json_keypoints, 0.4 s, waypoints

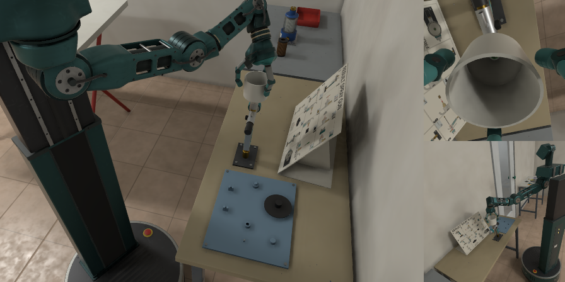R 187 570 1097, 0 0 -100, -95 30 0, 93, tips 0 -55 153, 49 28 153, -47 27 153. Base. Camera 718 -205 1735, -49 52 -70, 71 70 2
{"arm": {"points": [187.4, 569.9, 1217.0, 241.2, 552.7, 1096.9, 133.1, 587.0, 1097.0], "thumb": [0.0, -55.0, 152.7], "index": [48.5, 28.0, 152.5], "middle": [-46.8, 27.0, 153.0]}, "base": [0.0, 0.0, 0.000]}

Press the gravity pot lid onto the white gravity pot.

{"arm": {"points": [187.4, 570.2, 1219.8, 243.5, 553.9, 1099.7, 131.1, 586.4, 1099.8], "thumb": [0.0, -56.1, 152.6], "index": [49.8, 28.8, 152.4], "middle": [-49.3, 28.0, 152.9]}, "base": [0.1, 0.0, 0.000]}
